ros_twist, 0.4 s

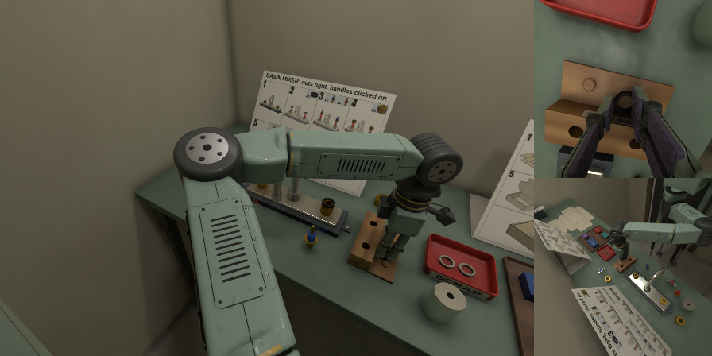R 666 -13 34, 0 0 -100, -97 -23 0, 23. Base. Head 31 40. Camera 229 44 523, 66 40 -64, 52 -86 0

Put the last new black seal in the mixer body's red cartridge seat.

twist: {linear: {x: 0.001, y: 0.000, z: 0.012}, angular: {x: 0.00, y: 0.00, z: 0.00}}
gripper: {position: 0.020}
cmd_vel: {linear: {x: 0.000, y: 0.000}, angular: {z: 0.000}}
head: {pan: 0.00, tilt: 0.00}
